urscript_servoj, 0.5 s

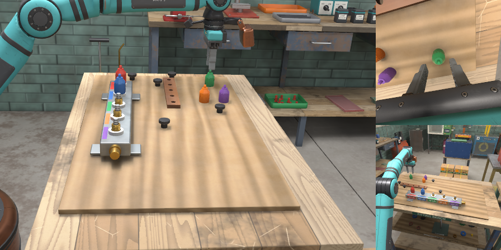R joints -15 33 56 0 91 11, 945 233 90, 0 0 -100, -6 100 0, 45. Camera 788 -1309 525, 5 92 -40, 100 -4 5
servoj([-0.2578, 0.5783, 0.9717, -0.0020, 1.5894, 0.1947])
rq_move(150)

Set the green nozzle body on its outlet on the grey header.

servoj([-0.2584, 0.5736, 1.0513, -0.0021, 1.5149, 0.1955])
